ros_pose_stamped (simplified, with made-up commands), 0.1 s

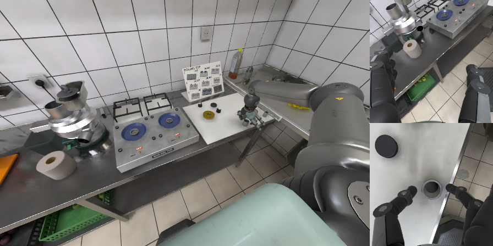R 521 -676 874, 11 -37 -92, -93 -37 4, 53, tips 0 -36 145, 23 102 129, 0 34 146, -23 103 129. L 280 476 1160, 73 -46 -51, -65 -70 -30, 126, tips 0 76 145, 23 -74 147, 0 -74 147, -23 -74 147. Base. Head -24 45. Camera 127 -33 1473, 65 -28 -71, -40 -92 0
right_pose: {position: {x: 0.5206, y: -0.6765, z: 0.8737}, orientation: {x: 0.813, y: -0.549, z: 0.150, w: 0.125}}
right_gripper: {position: 0.0527}
right_thumb: {thumb_x: 0.0000, thumb_y: -0.0360, thumb_z: 0.1446}
right_index: {index_x: 0.0230, index_y: 0.1022, index_z: 0.1292}
right_middle: {middle_x: 0.0000, middle_y: 0.0344, middle_z: 0.1464}
right_ring: {ring_x: -0.0230, ring_y: 0.1027, ring_z: 0.1288}
left_pose: {position: {x: 0.2796, y: 0.4762, z: 1.1600}, orientation: {x: 0.778, y: -0.387, z: 0.492, w: 0.052}}
left_gripper: {position: 0.1261}
left_thumb: {thumb_x: 0.0000, thumb_y: 0.0758, thumb_z: 0.1449}
left_index: {index_x: 0.0230, index_y: -0.0741, index_z: 0.1465}
left_middle: {middle_x: 0.0000, middle_y: -0.0741, middle_z: 0.1465}
left_ring: {ring_x: -0.0230, ring_y: -0.0741, ring_z: 0.1465}
base: {forward: 0.0000, left: 0.0000, turn_left: 0.000}
head: {pan: -0.413, tilt: 0.786}

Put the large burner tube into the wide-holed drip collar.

right_pose: {position: {x: 0.5207, y: -0.6767, z: 0.8690}, orientation: {x: 0.813, y: -0.549, z: 0.150, w: 0.124}}
right_gripper: {position: 0.0528}
right_thumb: {thumb_x: 0.0000, thumb_y: -0.0359, thumb_z: 0.1446}
right_index: {index_x: 0.0230, index_y: 0.1028, index_z: 0.1298}
right_middle: {middle_x: 0.0000, middle_y: 0.0347, middle_z: 0.1465}
right_ring: {ring_x: -0.0230, ring_y: 0.1029, ring_z: 0.1285}
left_pose: {position: {x: 0.2794, y: 0.4765, z: 1.1600}, orientation: {x: 0.778, y: -0.386, z: 0.492, w: 0.052}}
base: {forward: 0.0001, left: -0.0001, turn_left: 0.000}
